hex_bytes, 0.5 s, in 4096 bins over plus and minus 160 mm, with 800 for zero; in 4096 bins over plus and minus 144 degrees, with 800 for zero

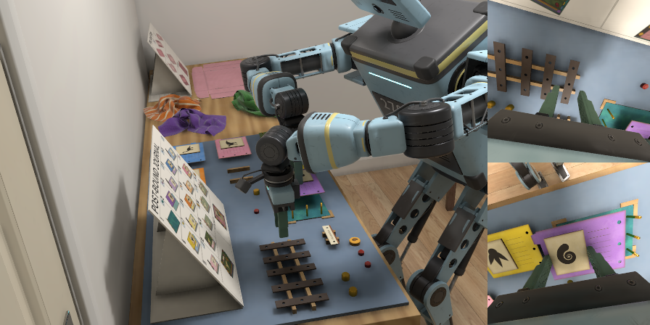R 81 695 1310, 1 100 0, 12 0 -99, 67. L 24 690 1044, 0 100 -1, -14 1 99, 36. Base. Camera 763, -4 44 90, 100 9 0

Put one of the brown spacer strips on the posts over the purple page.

7DA9CF82B7FF8007F979080C8079A08007FF807AC4800800800
